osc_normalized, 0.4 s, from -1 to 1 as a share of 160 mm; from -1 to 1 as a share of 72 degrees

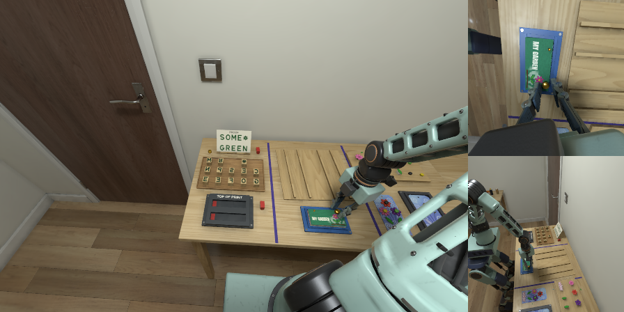R 347 -207 49, -1 0 -100, 93 36 -1, 25. Base. Camera -1 140 682, 67 5 -74, 7 -100 0

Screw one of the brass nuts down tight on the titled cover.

[0.001, -0.001, 0.002, -0.002, -0.003, 0.128, 0.89, 0.000, 0.000, 0.000]
